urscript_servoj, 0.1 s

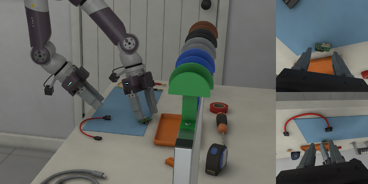R joints -39 59 38 79 42 -42 -5, 491 33 71, 72 0 -70, -1 100 0, 38. L joints -10 91 3 43 25 27 -53, 642 47 32, 27 -24 -93, 67 75 0, 58. Torso joints 841. Camera 614 -1173 550, 0 94 -35, 100 1 2
servoj([-0.6875, 1.0254, 0.6573, 1.3740, 0.7390, -0.7392, -0.0824]) # right
rq_move(151) # right
servoj([-0.1695, 1.5936, 0.0440, 0.7492, 0.4340, 0.4685, -0.9219]) # left
rq_move(98) # left
set_torso([0.841])

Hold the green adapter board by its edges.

servoj([-0.6878, 1.0259, 0.6581, 1.3736, 0.7381, -0.7408, -0.0807]) # right
servoj([-0.1662, 1.6209, 0.0380, 0.7220, 0.4459, 0.4754, -0.9307]) # left
